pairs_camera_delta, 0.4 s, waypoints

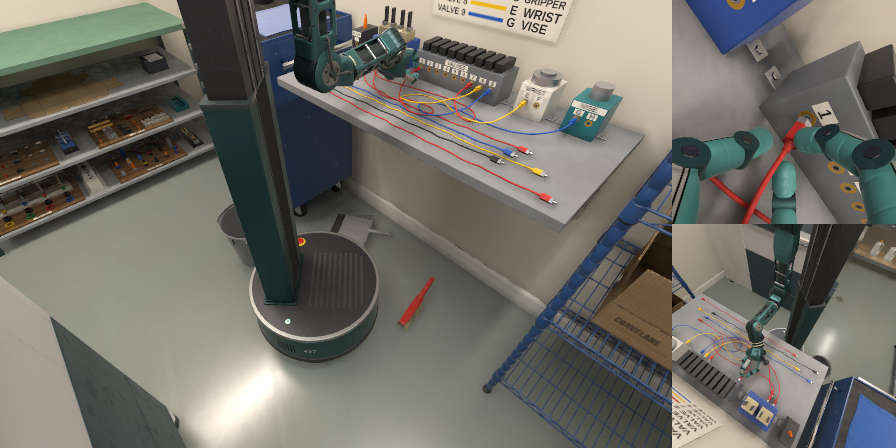R 252 -506 1126, 67 -11 73, 74 3 -68, 20, tips 0 -18 152, 15 9 152, -16 9 152. Base. Camera 1391, -3 -69 -72

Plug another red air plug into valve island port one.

position x=+0 y=+0 z=+0 rotation rx=+0.1 ry=+0.1 rz=+0.0 grip=-11 thumb thumb_x=+0 thumb_y=+6 thumb_z=+0 index index_x=-5 index_y=-4 index_z=+0 middle middle_x=+5 middle_y=-3 middle_z=+0 | base forward=+0 left=+0 turn_left=+0.0
